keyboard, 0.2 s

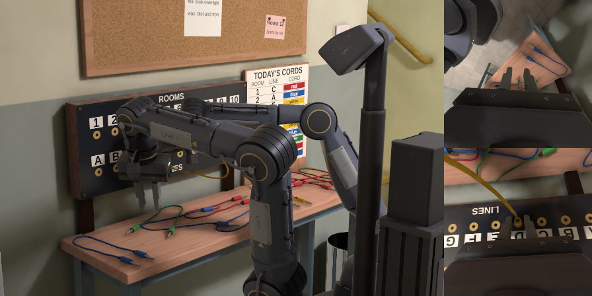R -185 452 1687, -50 69 52, -72 0 -70, 26. L -165 461 1361, 6 95 30, -98 0 19, 25. Base. Camera 630, 0 24 97, 100 0 0

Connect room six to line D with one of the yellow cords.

R> d1 s1
